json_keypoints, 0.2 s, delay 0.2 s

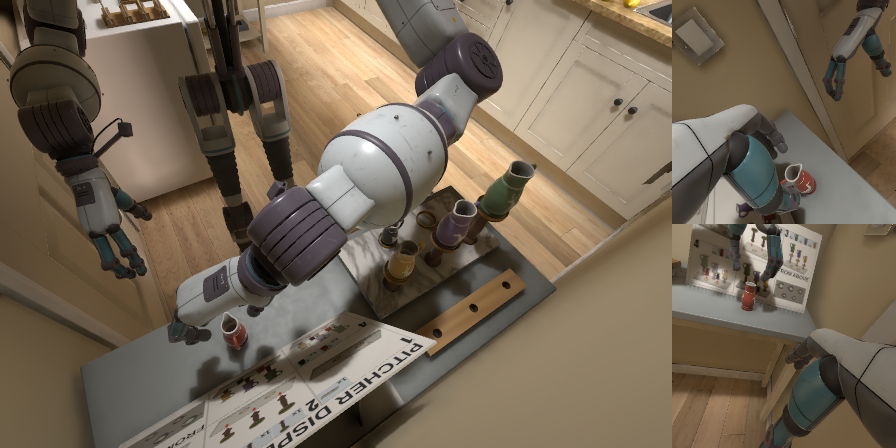R 301 -320 24, 10 20 -97, 97 -25 5, 119, tips 21 -14 152, 30 130 154, 6 130 155. L 576 -191 119, -1 0 -100, 12 99 0, 58, tips 21 -19 153, 30 -97 154, 6 -97 154. Base. Camera 792 -145 640, -49 30 -82, 44 89 7
{"right": {"points": [288.7, -344.2, 141.3, 233.5, -302.3, 21.1, 367.8, -337.6, 27.6], "thumb": [21.3, -13.6, 151.9], "index": [29.9, 129.6, 153.6], "middle": [5.7, 130.3, 154.5]}, "left": {"points": [576.9, -191.5, 238.6, 580.2, -152.3, 118.6, 571.1, -230.1, 118.6], "thumb": [21.3, -18.7, 153.3], "index": [29.5, -97.5, 154.3], "middle": [5.5, -97.4, 154.2]}, "base": [0.0, 0.0, 0.000]}

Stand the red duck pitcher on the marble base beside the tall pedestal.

{"right": {"points": [288.0, -343.3, 142.0, 233.0, -301.3, 21.8, 367.3, -336.5, 28.5], "thumb": [21.2, -13.5, 151.9], "index": [30.0, 129.5, 153.6], "middle": [5.7, 130.2, 154.5]}, "left": {"points": [577.1, -191.5, 235.1, 581.4, -152.6, 115.1, 572.2, -230.6, 115.2], "thumb": [21.4, -18.4, 153.3], "middle": [5.5, -97.5, 154.3]}, "base": [-0.1, 0.2, 0.000]}
